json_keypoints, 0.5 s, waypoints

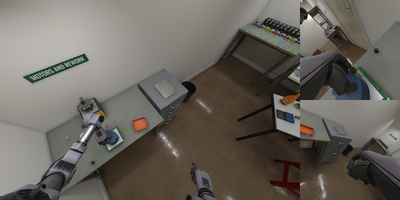R 231 -250 246, 0 0 -100, 100 0 0, 0, tips 32 78 94, 26 110 121, 5 41 64, -11 37 59, -27 36 54. L 249 423 128, 1 1 -100, 74 67 1, 33, tips 15 -23 125, 23 -71 125, 5 -71 125, -11 -40 66, -27 -38 59. Base. Camera 223 21 1019, 47 15 -87, 31 -95 0
{"right": {"points": [231.3, -250.1, 366.4, 221.0, -250.5, 246.4, 241.0, -250.5, 246.4], "thumb": [32.5, 78.2, 94.3], "index": [26.5, 110.1, 121.2], "middle": [5.0, 40.7, 63.7], "ring": [-11.2, 37.4, 58.7], "little": [-26.9, 36.3, 54.3]}, "left": {"points": [247.9, 422.6, 248.2, 268.5, 441.4, 128.5, 228.8, 405.6, 128.0], "thumb": [14.9, -22.5, 124.6], "index": [22.6, -70.8, 125.3], "middle": [5.0, -71.1, 125.4], "ring": [-11.3, -40.1, 65.9], "little": [-27.0, -37.6, 59.5]}, "base": [0.0, 0.0, 0.000]}

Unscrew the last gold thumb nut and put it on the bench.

{"right": {"points": [230.6, -249.1, 366.3, 221.1, -249.8, 246.3, 241.1, -249.7, 246.4], "thumb": [32.4, 78.1, 94.3], "index": [26.5, 110.0, 120.8], "middle": [5.0, 40.1, 64.1], "ring": [-11.1, 37.9, 58.4], "little": [-26.6, 36.3, 54.2]}, "left": {"points": [222.2, 403.5, 247.8, 245.4, 416.0, 127.8, 198.2, 391.1, 127.9], "thumb": [14.9, -22.6, 124.7], "index": [22.5, -71.0, 125.3], "middle": [5.0, -72.0, 125.6], "ring": [-11.5, -40.4, 66.0], "little": [-27.1, -37.6, 59.6]}}
